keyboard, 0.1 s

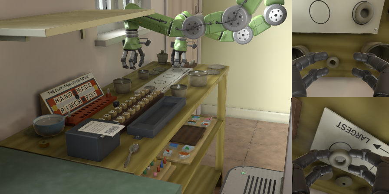R 156 421 1812, -15 99 3, 11 5 -99, 34, tips 18 -26 130, 18 24 130, -18 24 130, -18 -25 131. L -70 365 1569, 0 100 0, -41 0 -91, 48, tips 18 32 131, 18 -32 130, -18 -32 131, -18 32 131. Base. Camera 453, -1 31 95, 100 3 0

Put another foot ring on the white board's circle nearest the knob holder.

R> x15
